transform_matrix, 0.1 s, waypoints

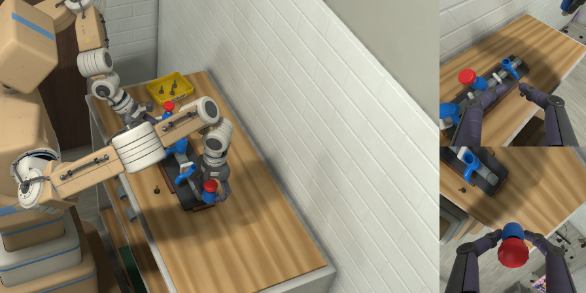R 450 -334 228, 0 0 -100, 62 -78 0, 31, tips 0 -24 145, 0 24 146. L 395 -90 198, 50 -43 -75, -65 -76 0, 20, tips 0 19 146, 0 -18 146. Base. Camera -47 -1191 1512, 34 58 -74, 91 -41 10
right matrix: 0.784 0.620 0.000 0.450 0.620 -0.784 0.001 -0.334 0.000 -0.001 -1.000 0.228; gripper: 0.031; thumb: 0.000 -0.024 0.145; index: 0.000 0.024 0.146
left matrix: 0.567 -0.653 0.502 0.395 -0.489 -0.757 -0.433 -0.090 0.663 0.000 -0.749 0.198; gripper: 0.020; thumb: 0.000 0.019 0.146; index: 0.000 -0.018 0.146
base: 0.000 0.000 0.000

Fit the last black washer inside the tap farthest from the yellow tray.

right matrix: 0.784 0.620 0.000 0.450 0.620 -0.784 0.002 -0.334 0.001 -0.001 -1.000 0.228; gripper: 0.017; thumb: 0.000 0.014 0.125; index: 0.000 -0.028 0.112
left matrix: 0.547 -0.674 0.496 0.382 -0.502 -0.739 -0.450 -0.117 0.670 -0.002 -0.742 0.147; index: 0.000 -0.019 0.146
base: 0.000 -0.001 0.000
